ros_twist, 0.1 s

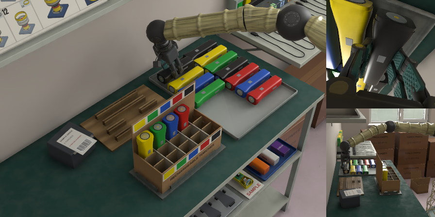R 970 -518 854, -18 -29 -94, 86 -52 0, 39. Base. Camera 600 983 2108, 19 -70 -69, -97 -26 -1

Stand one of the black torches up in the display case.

twist: {linear: {x: -0.074, y: 0.055, z: 0.145}, angular: {x: 0.09, y: -0.30, z: -0.22}}
gripper: {position: 0.033}
cmd_vel: {linear: {x: 0.000, y: 0.000}, angular: {z: 0.00}}
